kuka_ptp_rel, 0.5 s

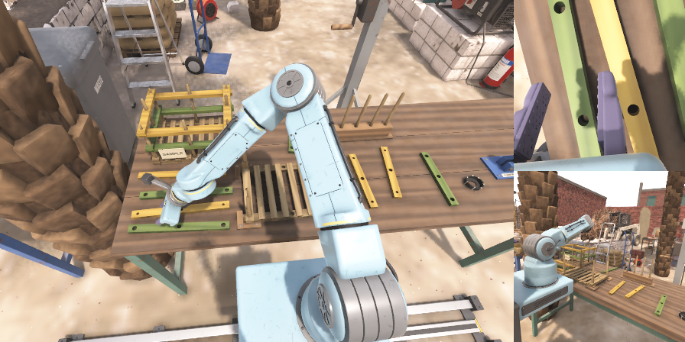R joints -2 68 58 120 -147 27 -111, 388 425 81, 7 66 -74, 99 -10 0, 44. Torso joints 578. Base. Head -6 54. Camera 13 178 755, 58 -6 -81, -10 -100 0

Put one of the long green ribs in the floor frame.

PTP_REL {A1 -1.18, A2 0.44, A3 -0.44, A4 -0.37, A5 -0.11, A6 -0.41, A7 -0.38}
